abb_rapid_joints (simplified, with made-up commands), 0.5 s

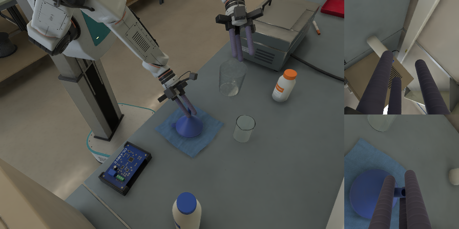R joints 138 16 18 128 32 64 40, 613 -265 121, 67 -36 -65, 57 -32 76, 20. L joints 97 19 93 74 103 44 111, 754 -173 352, 31 -82 -48, 86 2 51, 42. Torso joints 778. Camera 737 -787 803, -23 57 -79, 95 29 -7
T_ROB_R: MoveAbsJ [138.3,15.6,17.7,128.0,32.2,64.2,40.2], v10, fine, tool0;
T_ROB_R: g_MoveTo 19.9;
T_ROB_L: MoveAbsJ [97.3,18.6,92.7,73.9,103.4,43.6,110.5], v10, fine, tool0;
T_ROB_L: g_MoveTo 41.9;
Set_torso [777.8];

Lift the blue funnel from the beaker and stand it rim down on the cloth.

T_ROB_R: MoveAbsJ [136.8,15.4,17.6,127.6,30.9,64.7,41.1], v20, fine, tool0;
T_ROB_R: g_MoveTo 13.7;
